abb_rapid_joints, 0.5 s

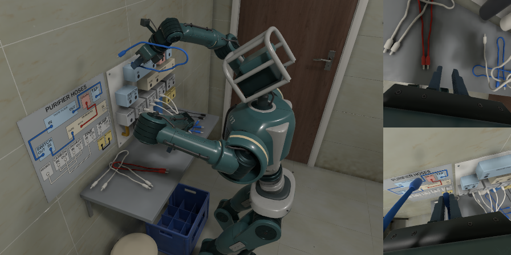R joints 147 -12 -100 50 104 -89 61, 490 97 1370, 73 -4 -68, -3 -100 2, 13. L joints 116 21 -117 125 71 -58 113, 402 18 953, 42 -18 -89, 0 -98 19, 25. Torso joints 375. Base. Camera -62 955 1763, 30 -78 -56, -93 -37 1
T_ROB_R: MoveAbsJ [146.5,-11.7,-100.0,50.0,103.6,-88.8,60.8], vmax, fine, tool0;
T_ROB_R: g_MoveTo 13.0;
T_ROB_L: MoveAbsJ [116.0,21.1,-117.3,125.1,70.8,-58.1,113.2], vmax, fine, tool0;
T_ROB_L: g_MoveTo 24.9;
Set_torso [375.0];
Set_base [0.0,0.0,0.0];

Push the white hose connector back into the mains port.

T_ROB_R: MoveAbsJ [146.5,-11.6,-100.0,50.2,103.6,-88.7,60.9], vmax, fine, tool0;
T_ROB_R: g_MoveTo 0.0;
T_ROB_L: MoveAbsJ [110.6,10.5,-117.9,133.1,39.4,-66.3,130.2], vmax, fine, tool0;
